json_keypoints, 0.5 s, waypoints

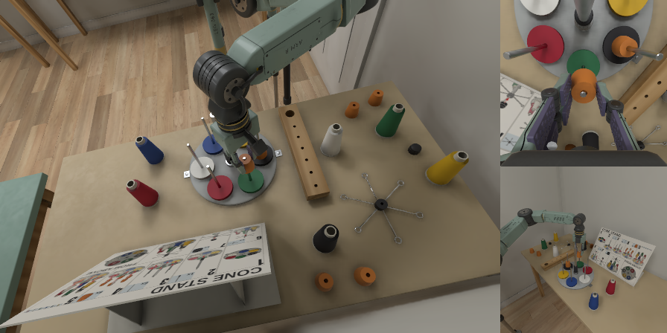R 730 -129 144, 0 0 -100, -50 87 0, 33. Base. Camera 1045 -108 646, -50 -2 -87, 18 97 -13
{"arm": {"points": [730.4, -129.1, 263.7, 743.2, -152.0, 143.7, 716.7, -106.3, 143.8]}, "base": [0.0, 0.0, 0.000]}

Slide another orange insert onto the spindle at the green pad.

{"arm": {"points": [730.3, -128.8, 200.5, 742.7, -150.9, 80.5, 717.4, -107.3, 80.5]}, "base": [-0.1, -0.1, 0.000]}
